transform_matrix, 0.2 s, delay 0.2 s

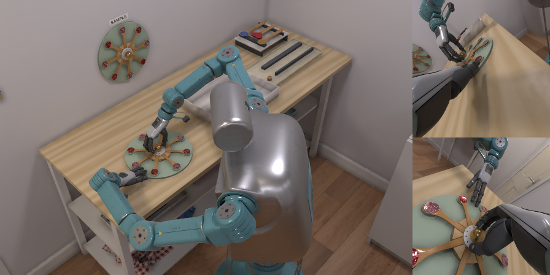R 485 -259 841, 0 -1 -100, 68 73 -1, 42, tips 15 18 125, 24 75 125, 6 75 126. L 545 -49 788, -1 -8 -100, 27 96 -8, 30, tips 56 -104 74, 27 -143 96, 5 -154 102. Base. Camera 35 989 2120, 14 -72 -68, -98 -17 -2
right matrix: -0.734 0.680 -0.001 0.485 0.680 0.734 -0.008 -0.259 -0.005 -0.006 -1.000 0.841; gripper: 0.042; thumb: 0.015 0.018 0.125; index: 0.024 0.075 0.125; middle: 0.006 0.075 0.126
left matrix: -0.964 0.266 -0.010 0.545 0.266 0.961 -0.079 -0.049 -0.012 -0.079 -0.997 0.788; gripper: 0.030; thumb: 0.056 -0.104 0.074; index: 0.027 -0.143 0.096; middle: 0.005 -0.154 0.102
base: 0.000 0.000 0.000

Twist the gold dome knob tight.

right matrix: -0.998 0.069 -0.004 0.485 0.069 0.998 -0.010 -0.259 0.003 -0.011 -1.000 0.839; thumb: 0.014 0.018 0.125
left matrix: -0.963 0.268 -0.007 0.545 0.268 0.963 -0.035 -0.046 -0.003 -0.036 -0.999 0.780; gripper: 0.015; thumb: 0.056 -0.103 0.074; index: 0.027 -0.144 0.096; middle: 0.005 -0.140 0.114
